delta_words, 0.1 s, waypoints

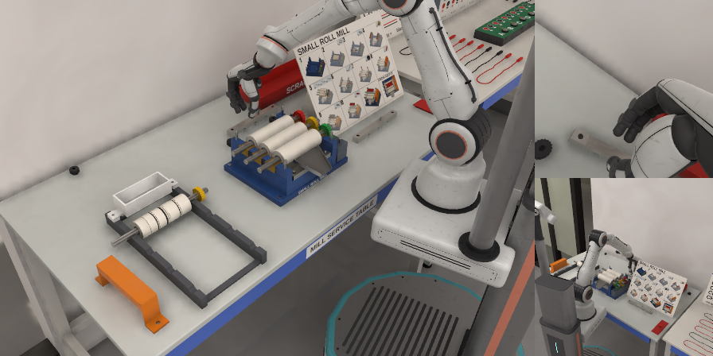R -70 894 1456, 5 100 0, -65 3 76, 32, tips 22 39 176, 33 92 178, 9 93 177, -14 57 93, -30 55 84. Base. Camera 1762, 0 63 78, 100 0 0

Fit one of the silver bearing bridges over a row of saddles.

R right 4 down 1 away 6 tipnear 1 ccw 5 tipleft 2 close 10t500500501i500502501m500501501r500500501l500500501 B500499500
